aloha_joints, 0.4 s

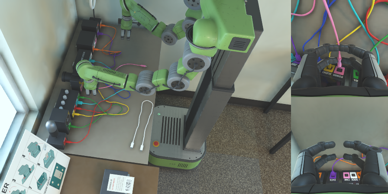R joints 19 -6 32 89 116 153 6, 442 -323 74, 0 0 -100, -1 100 0, 17, tips 18 -17 131, 18 17 130, -18 17 131, -18 -16 131. L joints -5 16 28 55 151 124 54, 562 95 38, -5 -25 -97, -1 97 -25, 0, tips 18 3 128, 18 -6 128, -18 -10 128, -18 11 128. Torso joints 706. Base. Camera 269 993 1337, 0 -57 -82, -99 -11 8
[-0.083, 0.272, 0.491, 0.953, 2.642, 2.165, 0.938, 0.00, 0.018, 0.003, 0.128, 0.018, -0.006, 0.128, -0.018, -0.010, 0.128, -0.018, 0.011, 0.128, 0.337, -0.102, 0.551, 1.560, 2.017, 2.675, 0.101, 0.14, 0.018, -0.017, 0.131, 0.018, 0.017, 0.130, -0.018, 0.017, 0.131, -0.018, -0.016, 0.131, 0.706, 0.000, 0.000, 0.000]

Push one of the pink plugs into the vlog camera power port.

[-0.076, 0.281, 0.446, 0.953, 2.701, 2.081, 0.973, 0.00, 0.018, -0.015, 0.113, 0.018, 0.022, 0.104, -0.018, 0.019, 0.105, -0.018, -0.018, 0.106, 0.337, -0.101, 0.551, 1.559, 2.017, 2.675, 0.101, 0.14, 0.018, -0.016, 0.131, 0.018, 0.017, 0.130, -0.018, 0.016, 0.131, -0.018, -0.017, 0.130, 0.706, 0.000, 0.000, 0.000]
